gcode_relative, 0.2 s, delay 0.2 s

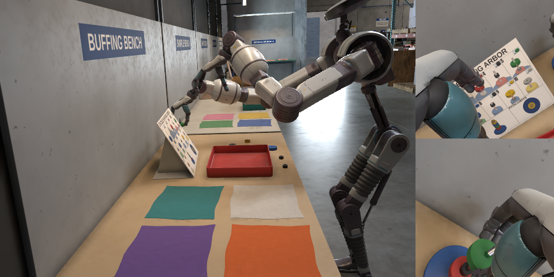R 1006 -153 146, 4 -1 -100, 100 0 4, 47, tips 20 23 153, 30 90 154, 6 91 154. L 776 151 376, 0 0 -100, -100 0 0, 119, tips 22 14 152, 30 -130 154, 6 -130 154. Base. Camera 615 2005 586, 10 -96 -24, -99 -9 -5

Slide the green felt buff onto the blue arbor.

T1 G91 G1 X0.0 Y-0.1 Z-5.1 A0.0 B0.0 C0.0 S31.8
